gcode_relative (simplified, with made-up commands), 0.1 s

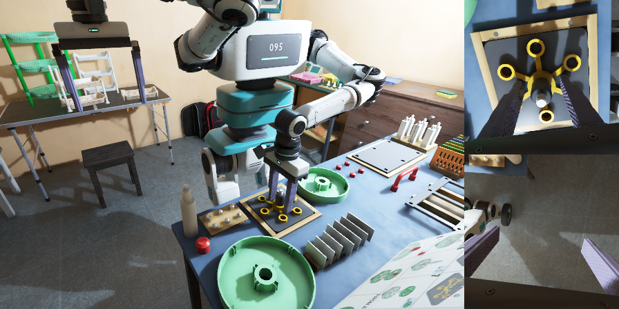R 183 -487 341, 0 0 -100, 0 -100 0, 128. L 376 -105 29, 0 0 -100, -100 -9 0, 57. Base. Camera 802 -481 517, -77 39 -50, 45 89 0

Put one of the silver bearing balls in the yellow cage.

T2 G91 G1 X0.4 Y1.0 Z8.9
